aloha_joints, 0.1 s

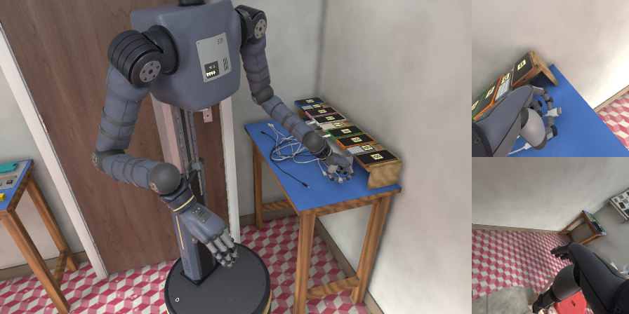R joints -28 13 17 131 29 -71 -14, 340 -300 209, 0 0 -100, 99 17 0, 96, tips 15 -12 123, 21 106 124, 4 106 125, -13 107 122, -28 104 102. L joints -11 25 -17 92 -21 -61 84, 408 358 38, 7 3 -100, -65 -76 -7, 1, tips 16 -35 106, 24 -58 108, 6 -45 63, -10 -41 57, -22 -41 51. Torso joints 927. Base. Camera 752 -673 830, -55 64 -54, 78 62 -5
[-0.184, 0.440, -0.300, 1.599, -0.371, -1.073, 1.463, 0.01, 0.016, -0.035, 0.106, 0.024, -0.058, 0.108, 0.006, -0.045, 0.063, -0.010, -0.041, 0.057, -0.022, -0.041, 0.051, -0.481, 0.231, 0.296, 2.293, 0.498, -1.232, -0.242, 1.00, 0.015, -0.012, 0.123, 0.021, 0.106, 0.124, 0.004, 0.106, 0.125, -0.013, 0.107, 0.122, -0.028, 0.104, 0.102, 0.927, 0.000, 0.000, 0.000]

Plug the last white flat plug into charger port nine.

[-0.139, 0.417, -0.333, 1.678, -0.349, -1.146, 1.419, 0.00, 0.019, -0.048, 0.099, 0.021, -0.045, 0.100, 0.006, -0.045, 0.063, -0.010, -0.042, 0.056, -0.021, -0.041, 0.052, -0.481, 0.231, 0.296, 2.291, 0.499, -1.230, -0.243, 1.00, 0.015, -0.012, 0.123, 0.021, 0.106, 0.124, 0.004, 0.106, 0.125, -0.013, 0.107, 0.122, -0.028, 0.104, 0.102, 0.927, 0.000, 0.000, 0.000]
